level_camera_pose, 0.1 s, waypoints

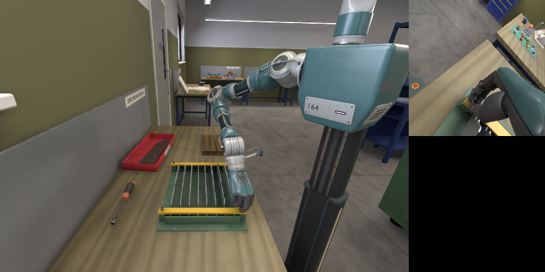R 150 494 535, -1 100 1, 25 1 -97, 0, tips 15 37 124, 24 52 126, 6 52 126, -10 42 56, -22 42 51. Base. Camera 553, 1 38 93, 100 -2 0
R538623384499600501525501403000t500500500i500500500m500500500r500500500l500500500 B500500500

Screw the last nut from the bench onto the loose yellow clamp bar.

R538623383499600502505502400000t501514495i498493497m500494497r499500499l501499500 B500499500
